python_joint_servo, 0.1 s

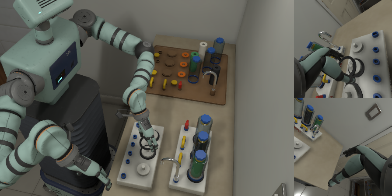R joints 38 74 10 110 114 -123 68, 471 -404 1127, 0 0 -100, 100 0 0, 81, tips 13 -10 103, 18 89 104, 3 90 105. L joints 81 20 -68 87 70 -83 75, 515 -101 923, 1 3 -100, -83 55 1, 69, tips 14 -1 105, 18 -85 106, 3 -80 105. Torso joints 243. Base. Camera 764 -700 1906, -26 62 -74, 93 38 0
right.servo_j([0.672, 1.292, 0.170, 1.916, 1.984, -2.145, 1.195])
right.gripper.move(0.081)
right.move_thumb(0.013, -0.010, 0.103)
right.move_index(0.018, 0.089, 0.104)
right.move_middle(0.003, 0.090, 0.105)
left.servo_j([1.416, 0.355, -1.185, 1.524, 1.219, -1.444, 1.309])
left.gripper.move(0.069)
left.move_thumb(0.014, -0.001, 0.105)
left.move_index(0.018, -0.085, 0.106)
left.move_middle(0.003, -0.080, 0.105)
torso.move(0.243)
base.move(0.000, 0.000, 0.000)

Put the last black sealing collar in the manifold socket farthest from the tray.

left.servo_j([1.462, 0.201, -1.170, 1.296, 1.215, -1.341, 1.159])
left.gripper.move(0.065)
left.move_thumb(0.013, -0.003, 0.105)
left.move_index(0.017, -0.085, 0.106)
left.move_middle(0.004, -0.078, 0.105)
